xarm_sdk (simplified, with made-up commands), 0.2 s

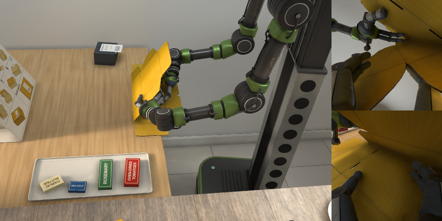R 532 -13 19, 65 63 -42, 72 -69 7, 110, tips 0 -64 145, 12 63 147, -12 63 146. L 542 73 92, 6 -100 -5, 90 8 -44, 68, tips 0 42 145, 12 -43 146, -12 -43 146. Base. Camera 463 1388 1096, 0 -77 -64, -100 -4 5
right.set_servo_cartesian([531.6, -13.1, 18.8, 170.0, -64.6, 55.4])
right.set_gripper_position(743)
right.move_thumb(0.0, -64.3, 145.1)
right.move_index(11.5, 62.8, 146.8)
right.move_middle(-11.5, 63.4, 146.4)
left.set_servo_cartesian([542.0, 72.8, 91.7, -97.1, 64.0, 177.1])
left.set_gripper_position(459)
left.move_thumb(0.0, 42.1, 145.4)
left.move_index(11.5, -43.1, 146.4)
left.move_middle(-11.5, -43.1, 146.4)
base.move(0.0, 0.0, 0.0)

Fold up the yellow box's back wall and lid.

right.set_servo_cartesian([529.7, -13.8, 4.3, 171.7, -63.0, 54.1])
right.set_gripper_position(728)
right.move_thumb(0.0, -62.6, 145.6)
right.move_index(11.5, 62.5, 146.7)
right.move_middle(-11.5, 61.5, 147.3)
left.set_servo_cartesian([539.6, 72.0, 89.8, -97.6, 64.3, 177.6])
left.set_gripper_position(437)
left.move_thumb(0.0, 38.6, 145.3)
left.move_index(11.5, -43.4, 146.4)
left.move_middle(-11.5, -43.4, 146.4)
